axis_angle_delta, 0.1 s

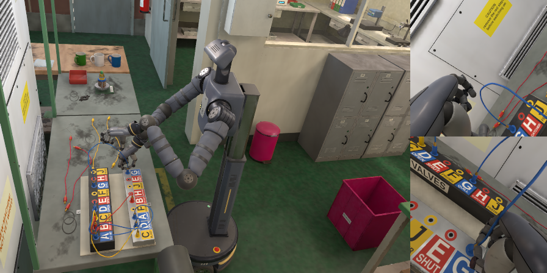R 501 174 53, -6 16 -98, 95 30 -1, 0, tips 18 36 106, 19 55 108, 7 45 63, -10 42 56, -22 42 51. L 577 253 255, 37 16 -92, -92 21 -33, 34, tips 16 -13 110, 15 -80 111, 6 -44 74, -10 -40 66, -22 -40 59. Base. Camera 430 1573 1237, -18 -81 -55, -98 12 14

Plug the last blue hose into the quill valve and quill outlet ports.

right position: -0.1 -0.1 -0.2; rotation: -0.11 -0.99 0.00 0.5; thumb: 0.0 0.4 -0.3; index: 0.0 0.0 -0.4; middle: 0.0 -0.1 0.6; ring: 0.1 -0.3 0.3; little: 0.1 -0.2 0.5
left position: 0.2 0.0 -0.1; rotation: -0.60 0.80 -0.04 0.1; gripper: 2.7; thumb: 0.1 -0.4 -0.3; index: 0.1 0.5 -0.3; middle: -0.1 0.0 0.0; ring: 0.0 0.0 0.0; little: 0.0 0.0 0.0
